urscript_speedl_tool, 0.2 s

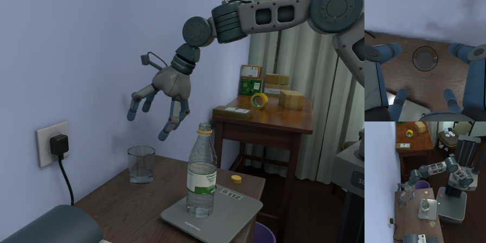R -68 216 751, -42 90 12, 81 30 51, 117, tips 0 -68 157, 68 0 157, 0 68 157, -68 0 158. Camera 404, 1 28 96, 100 -4 0

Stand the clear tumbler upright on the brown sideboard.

halt
